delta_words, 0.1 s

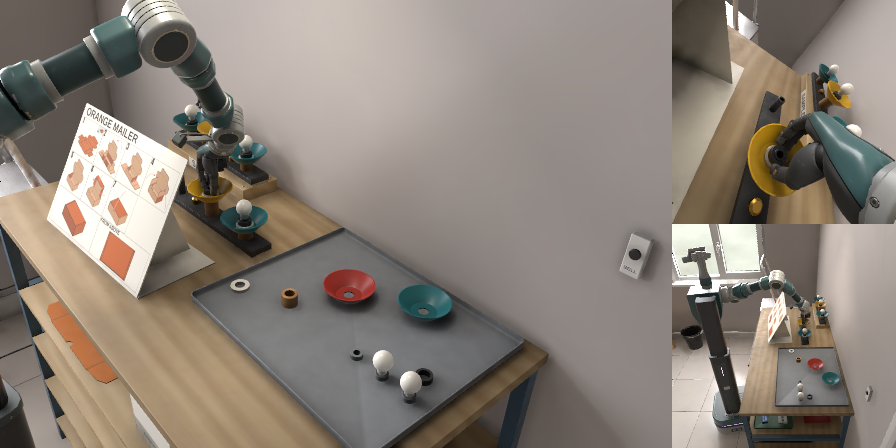R -278 692 1304, -1 100 0, -48 0 88, 29, tips 16 24 124, 24 69 125, 6 67 125, -10 43 56, -22 42 51. Base. Camera 787, 2 52 86, 100 -3 0

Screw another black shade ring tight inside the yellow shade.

R right 0 tipaway 0 open 11t499494500i500505500m500506500r500499502l501499501 B500500500
